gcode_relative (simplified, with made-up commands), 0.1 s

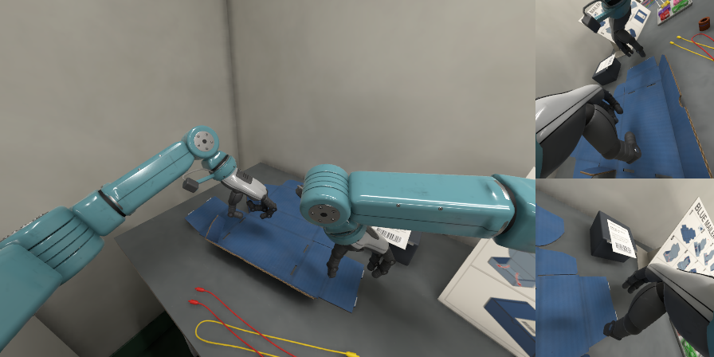R 511 -122 864, -4 5 -100, 28 -96 -6, 73, tips 15 3 124, 21 91 125, 4 91 125. L 618 107 876, 0 0 -100, -11 99 0, 25, tips 16 -19 106, 16 -75 107, 6 -43 75. Base. Head 8 31. Camera 220 12 1244, 85 11 -52, 13 -99 0

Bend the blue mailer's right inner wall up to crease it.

T1 G91 G1 X-0.6 Y-1.3 Z0.5 A0.0 B-0.1 C-1.0 S73.3
